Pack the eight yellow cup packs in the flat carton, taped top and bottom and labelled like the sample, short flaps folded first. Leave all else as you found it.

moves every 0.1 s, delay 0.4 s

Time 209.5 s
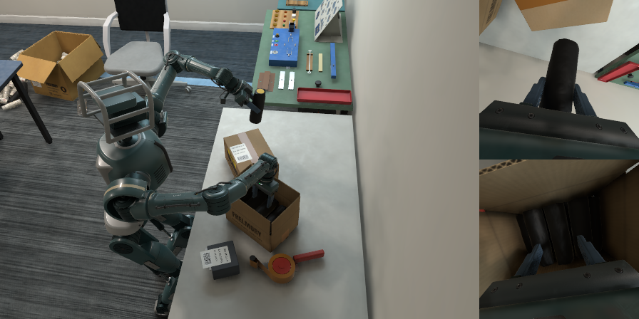C548 R512833494489599488428501569070e472762443 L513783584566575497506499600051e419751633

R500471500
R500489500501500499500
R501500500
hold
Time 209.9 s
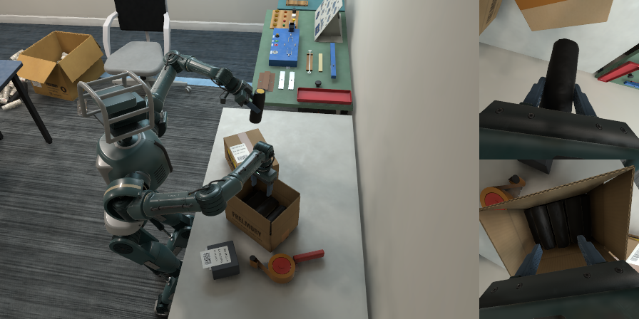C548 R512813494498600497428500569070e468751435 L513783584566575497506499600051e419751633

R503501497500497499497 L499501496500499501500
R516502486499482495500 L495505475499493507500
R531503474497466491497e499504489 L492510452497487514500
R538504468496457489500e498505486 L490513438497484518500
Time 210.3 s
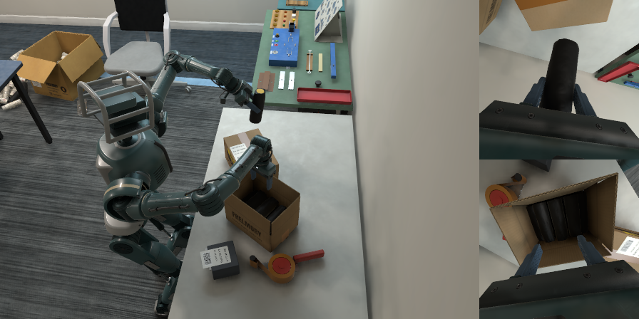C548 R512805494501600500428500569070e467748433 L513783584566575497506499600051e419751633

R538503469494456489497e498507486 L489514437497483519500
R536502472492456488500e498507487 L487513439498481520500
R535501473491456488497e499508488 L487512439498479520500
R535503472489456489500e498509488 L487512438500478520500
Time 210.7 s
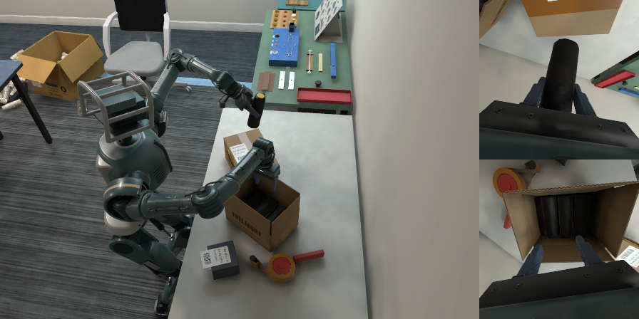C548 R518806489507600500413506549064e467749431 L511785575558581501497501600051e426745628

R536502470487456489497e498508489 L487512438501477521500
R538502469485457488500e499506492 L486511438503477521500
R537502470486460488497 L486510438505477519500
R524501481491474492500 L487510438506478518500
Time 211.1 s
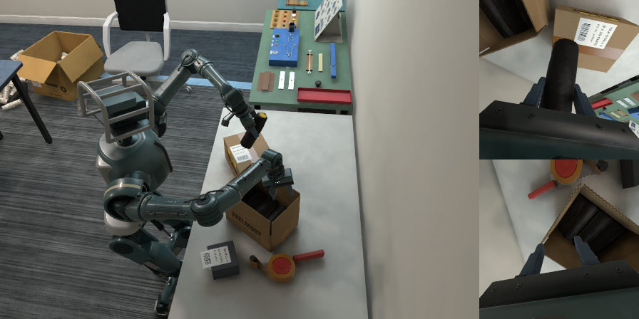C548 R533807477523597499403523488058e466752425 L506790549532594511469499595051e445734605

R509500492496490497497 L488509441506479517500
L492506462503487511500
R500500501499500500497 L497502486
hold
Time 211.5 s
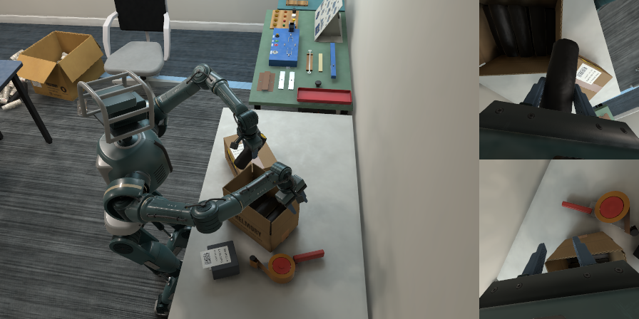C548 R549808465538592500433528431052e466756422 L501794524498598521442482579051e459735574

R500500501500500500497
R499500500
R499500500501500500497
hold
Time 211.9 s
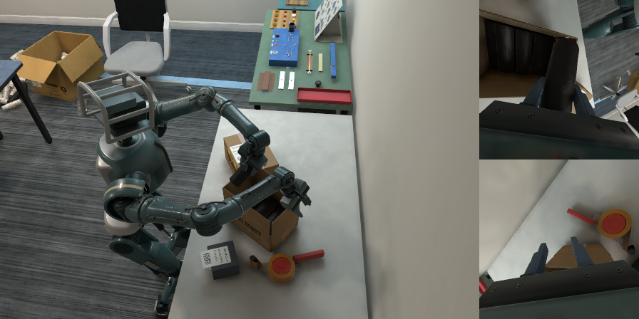C548 R551808462541591500440527425046e466757421 L497797507478594524432467565051e463743553

R500500500500500500497
L500500500
R500500500500500500497
hold
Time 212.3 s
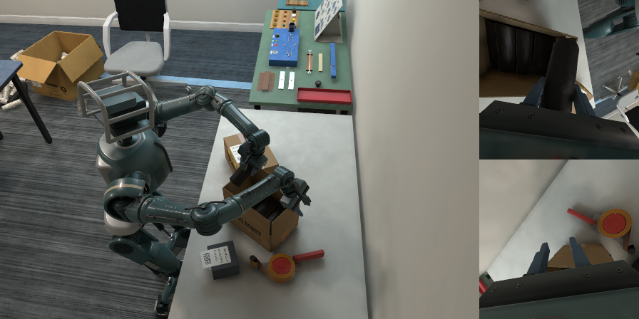C548 R551808463541591501440527425040e466757421 L497797507478595524432468566051e463742554

R500500500500500500497
hold
R500500500500500500497
hold
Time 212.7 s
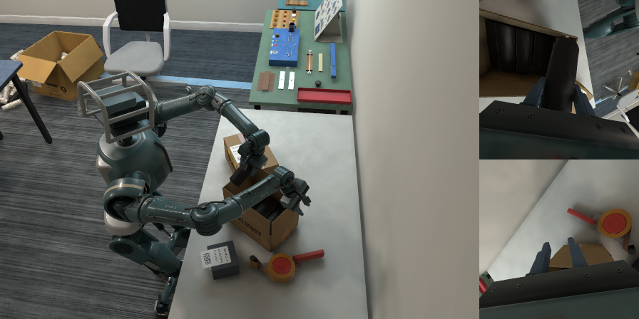C548 R551808463541591501440527425034e466757421 L497797508478595524432468566051e463742554

R500500500500500500497 L500508500
L500527500500499501500
R501500500500500500497 L500544500499499502500e507518503
L500551500498499502500e508521503
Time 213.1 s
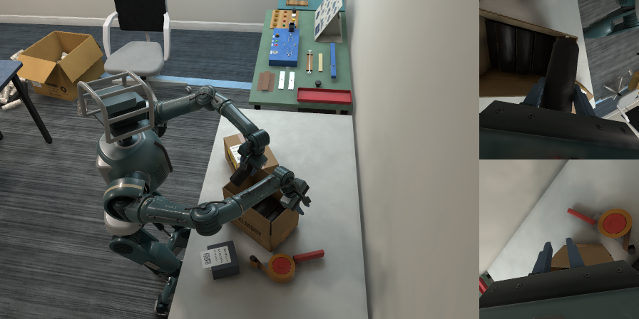C548 R551808463541591501440527425028e466757421 L497797508478595523432468566051e463742554

R500500500500500500497 L500551500497499502500
L499550501496498503500
R500500500500500500497 L497549502495498505500
L495544504493497507500
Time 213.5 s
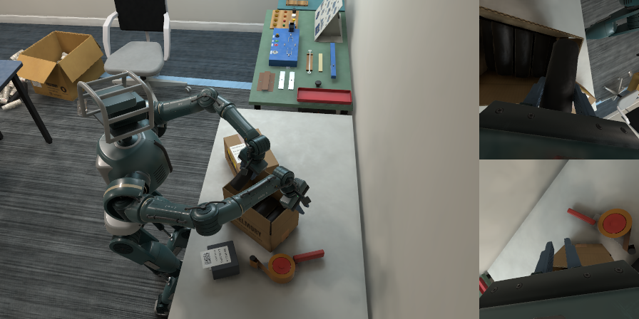C548 R551808463541591501440527425022e466757421 L497807508477595523432467565051e464747554

R500500500500500500497 L494540506492496507500
L495536507
R500500500500500500497 L496532505
L497527502
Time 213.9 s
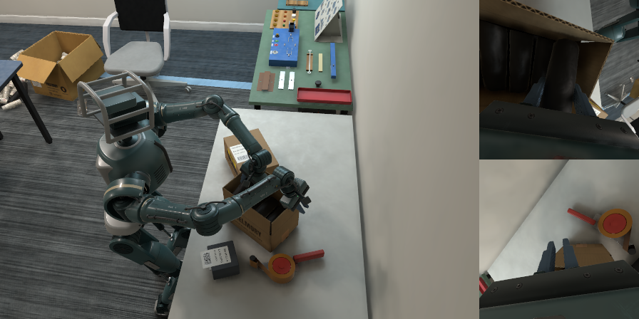C548 R551808463541591501440527425016e466757421 L496828508472594517432467566051e468758557

R500500500500500500497 L499521500500500500510
L501512500
R500500500500500500497
hold
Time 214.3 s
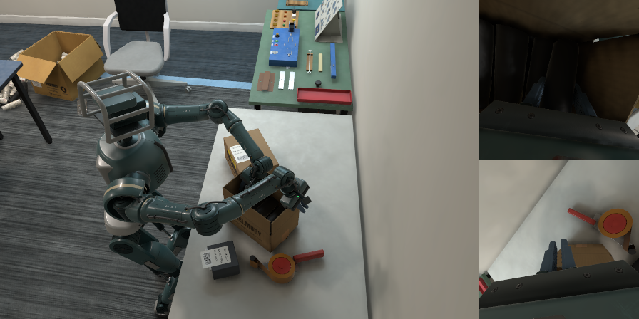C548 R551808463541591501440527425010e466757421 L494843510465593510432468565051e470768561

L502493499e500494497
L508477497e499488495
L512461495500501499509e499481491
L510452491502501498500e497477488
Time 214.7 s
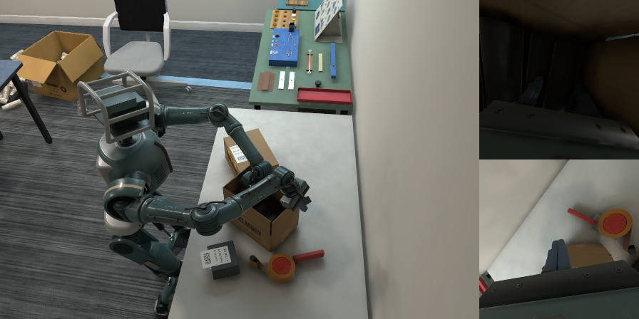C548 R551808463541591501440527425000e466757421 L494849511465593510432468566061e470771561

L505449489504502496500e495472487
L502446493506502495500e492467490
L500445498507503494500
L500444501507503493500
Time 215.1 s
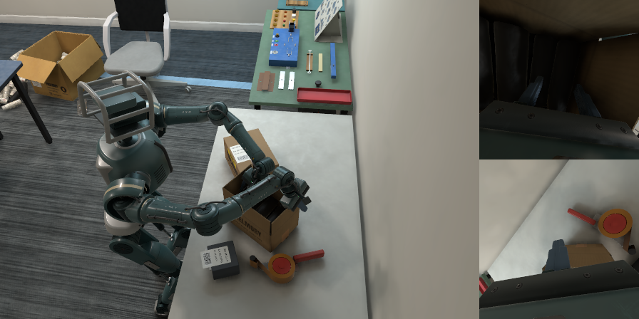C548 R551808463541591501440527425000e466757421 L497840510466593510432468566066e469766559

L500452501506503494500
L500474500
L500493500
hold
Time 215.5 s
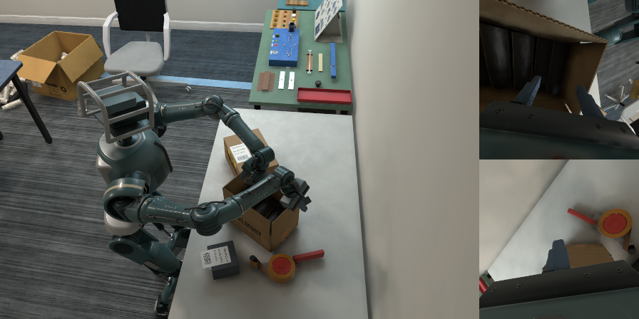C548 R551808463541591501440527425000e466757421 L498818507473595518431468565070e467754555

hold
R487507511 L500503508503484495540
R477513521 L500505514505467490500
R481510518 L500504513505457488500e496486517
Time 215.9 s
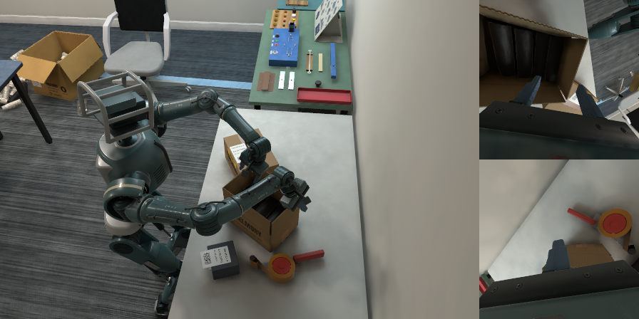C548 R551808463541591501440527425000e466757421 L499806507478595523431468565070e464746553

R493503507 L501503507505453487500e494485511
L501502502505451488500e494486506
L500501502504451488500
L501501503504451489500
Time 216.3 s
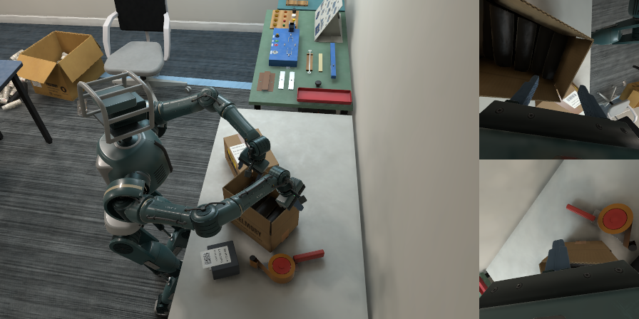C548 R546811467541591501440527425000e465757420 L499807510480595522417471548081e464745557

L501501503503451489500
L501502502503450490500e491485502
L501501502502450490500
L500501502501450491500e495491507
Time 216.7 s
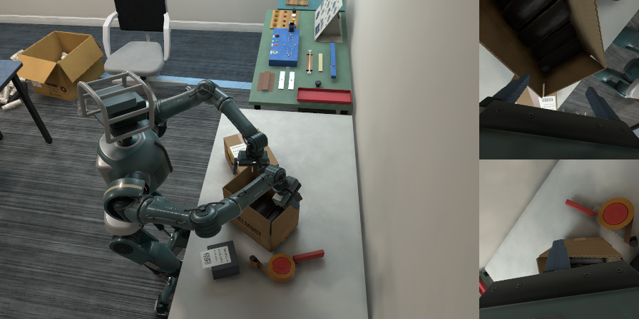C548 R545812468541591501440527425000e465757419 L499808512484597517403487482110e462739560

L500501503501450492500
L501501503500450493500e498497511
L501501502500450494500
L501501502499450494500e498497511
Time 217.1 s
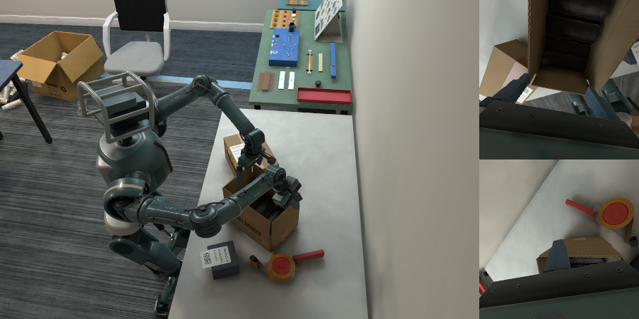C548 R545812469541591501440527425000e465757419 L499808513489599512438502422110e458733562

L501501504498450494500
L500503510498452495500e497497517
L500505515498458497500e497499519
L500504511498474498500e499501514
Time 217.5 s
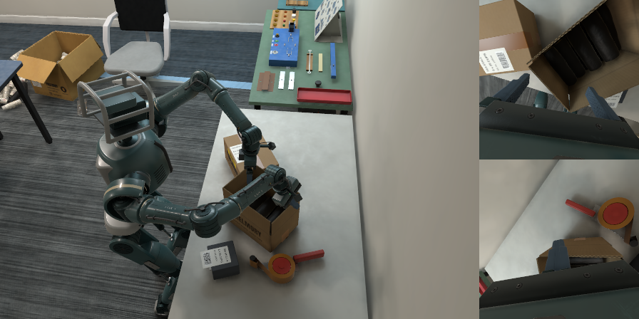C548 R545812469541591501440527425000e465757419 L499809514493600506505507400110e457731565

hold
hold
hold
hold
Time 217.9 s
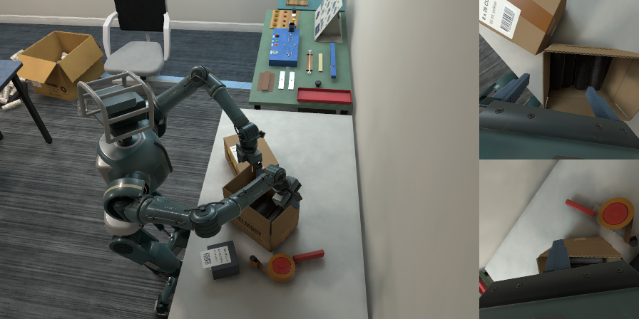C548 R545812469541591501440527425000e465757419 L499810518498600502566502425110e456729572

hold
hold
R500500501
hold
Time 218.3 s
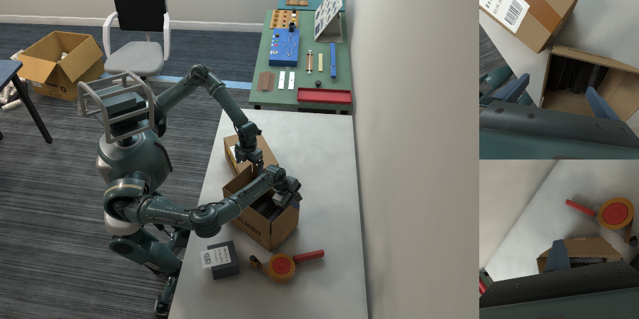C548 R545812469541591501440527425000e465757419 L499811519499600501572501431110e455729573

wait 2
R506521493500501500500 L501511500
R512541487e504518501 L502523499e510514501
R510546489 L502530499e513521503
R503532498 L502528499500501500500
